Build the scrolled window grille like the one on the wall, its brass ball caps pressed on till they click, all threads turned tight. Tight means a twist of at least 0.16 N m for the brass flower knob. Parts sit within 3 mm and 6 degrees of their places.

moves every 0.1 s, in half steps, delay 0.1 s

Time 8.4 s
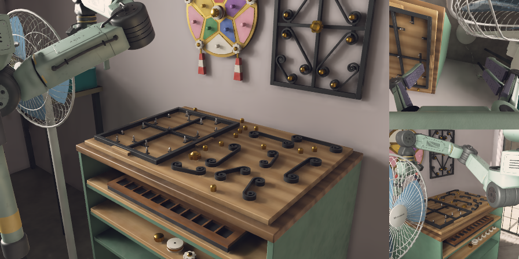C521 R411568571500600500413500550120e459527498

hold
B499497497
B497491491
B493482482
B490473474
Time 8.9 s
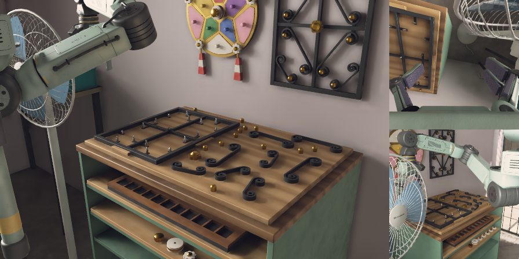C521 R414568568500600500414500551120e461527496

B487467467
B486464463
B485464463
B486465464
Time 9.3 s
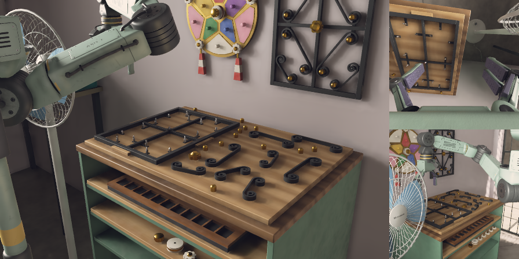C521 R438568550500600500420500560120e476527475

B488469469
B491476476
B494484484
hold
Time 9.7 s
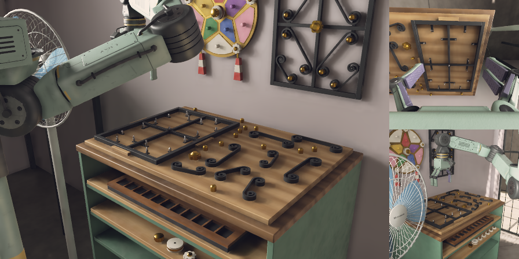C521 R457568532500600500425500566120e489527452

hold
hold
R511494493501500498500 B500499499
R527486485504502495500
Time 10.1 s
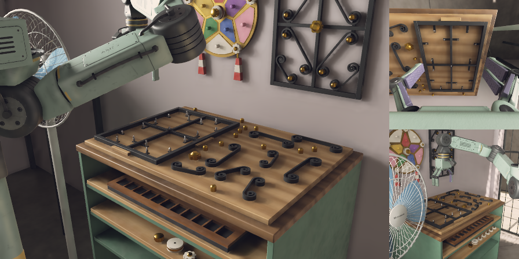C521 R457568531500600500425500566120e491527449

R544478474508504490500
R557472468512504485500
R573464459517506478500e498488420
R589456452521508472500e493486405
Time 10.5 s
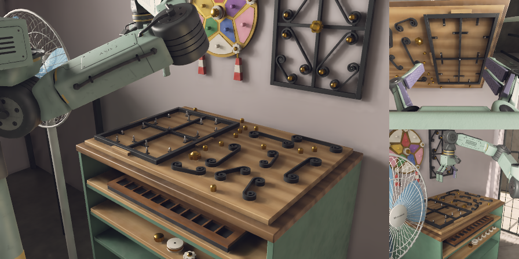C521 R468563525508599507427501568120e492526440

R597452447525508467500e488492395
R602448444529510462500e485504387
R602448444532510461500e482516389
R605448443534510460500e478528389
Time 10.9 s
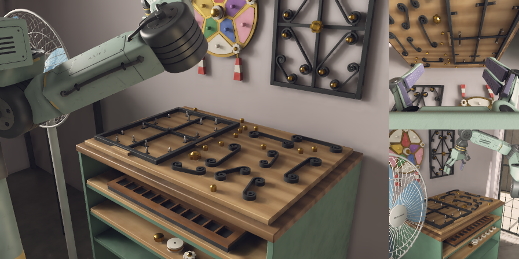C521 R489552513533591525433505574120e490525418

R602448444534510461500e476540393
R600448446533508463500e475550403
R597450447532508467500e476556416
R589454450526506471500e477554430
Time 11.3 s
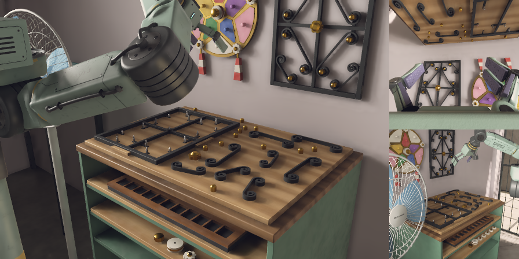C521 R510541502557571542438503579120e485533396

R576462458521504478500e480544450
R560468465515504484500
R541478475511502489500
R530484483507502492500
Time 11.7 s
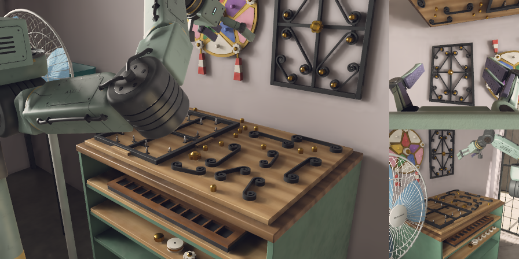C521 R525534493568555549441501581120e481542385

R519492490
R510494495
R505498498501500498500
hold
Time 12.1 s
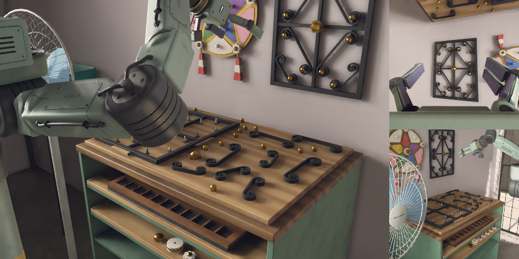C521 R529532491569552550442500581120e480545383

hold
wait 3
R499500502
hold
hold
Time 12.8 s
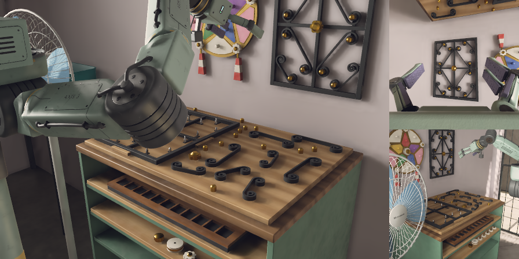C521 R529532491570552550442500581120e480545383

hold
R499512491497500503460
R500526483494498504460
R502546471488496508460e487518478
R503564458481494512460e482516474
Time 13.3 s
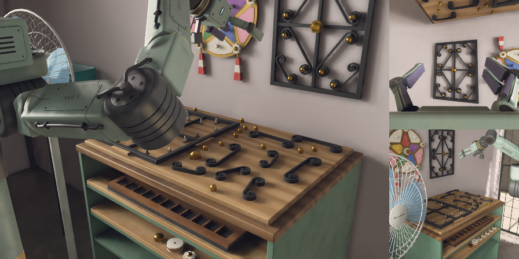C521 R528534490568554549441501581117e480547382

R503582448472492517460e480514473
R504596439465488525460e484514479
R503604435461484530460e487510484
R501602434458480533460e494504493
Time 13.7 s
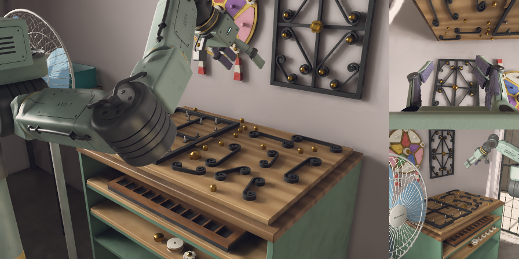C521 R529551480558570541436508576084e476550376

R501600436457480535460e500500500
R502598439459480536460e505502504
R502602437461478536460e508506507
R501606436462476537467e511514511
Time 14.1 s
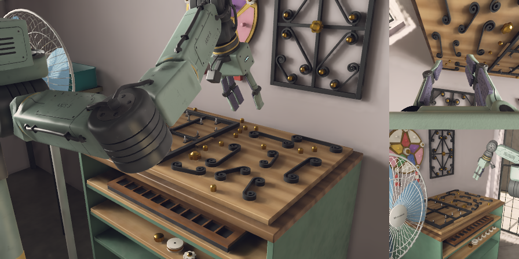C521 R529572466533591524423512563047e475552376

R500604442468480533500e512516513
R500598455476484529500e512520513
R501586468481488523500
R500572483488490515500e506508507
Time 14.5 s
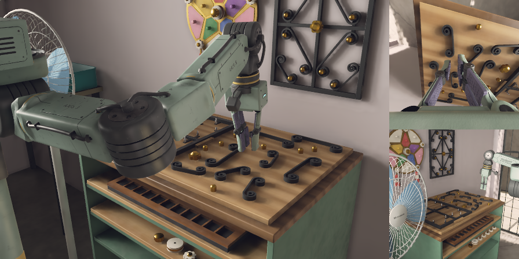C521 R530594454507600505412504548014e478555378

R500550494493496506500e500494500
R499534497e497490497
R500520500500500500500e497496497
R500510500
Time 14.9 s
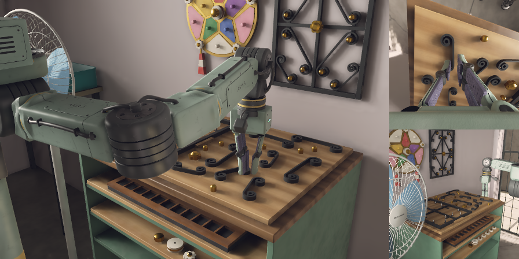C521 R530606452500600500410500544014e478556379

R500504500
hold
hold
R501508498
R500518496
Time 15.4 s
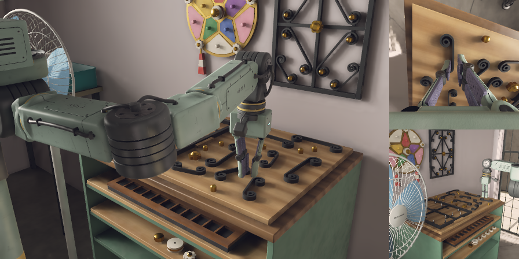C521 R530607452500600500410500544014e478556378

R500528496
R501532496
R501526498
R500520500
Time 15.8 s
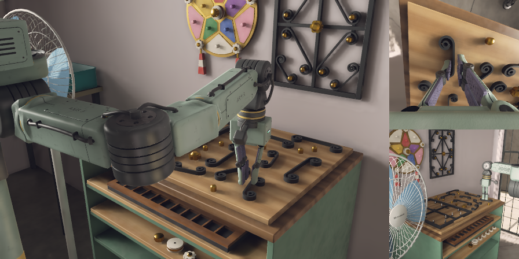C521 R530612451500600500410500544014e478559378

R500510500
hold
hold
hold
hold
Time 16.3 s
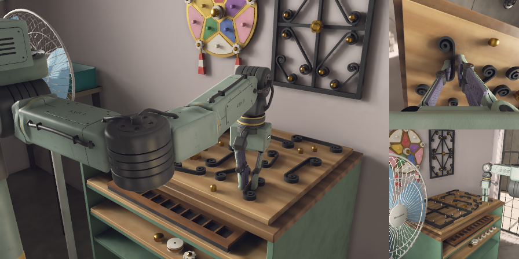C521 R530615451500600500410500544014e478560378

R500500500500500500486
hold
hold
hold
hold
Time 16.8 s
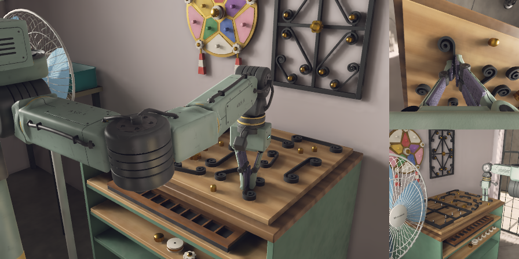C521 R530615451500600500410500544004e478560378

hold
hold
hold
R500492500
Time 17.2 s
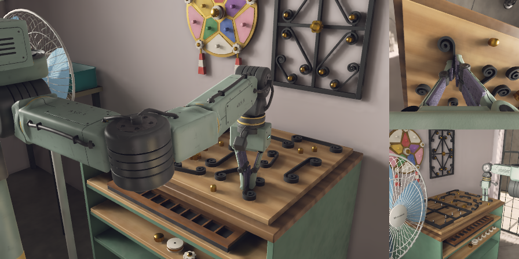C521 R530615451500600500410500544004e478560378

R500480500
R496460505500494500500
R488442510500480500500e501464503
R469438527500462500500
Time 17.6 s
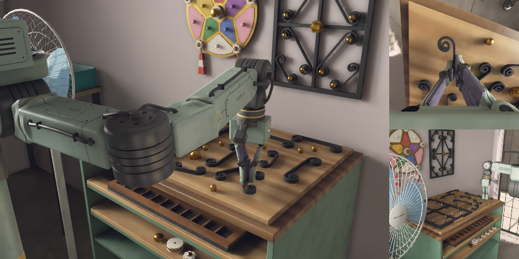C521 R529609452500600500409500541003e478559378

R445446543498444499500
R428462561498430499500
R425480564499424502500e517492523
R425492562499422502500e519500524
